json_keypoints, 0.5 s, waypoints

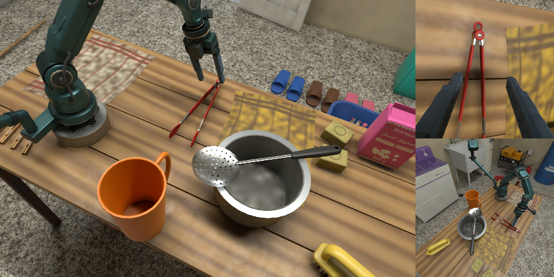R 266 272 88, 28 10 -95, 96 0 28, 58. Camera 492 -322 639, -20 56 -80, 90 42 7
{"arm": {"points": [231.9, 259.5, 202.1, 228.2, 272.1, 76.6, 303.1, 271.7, 98.6]}}

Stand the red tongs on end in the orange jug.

{"arm": {"points": [233.4, 264.1, 154.8, 228.8, 276.6, 29.3, 303.9, 277.0, 50.9]}}
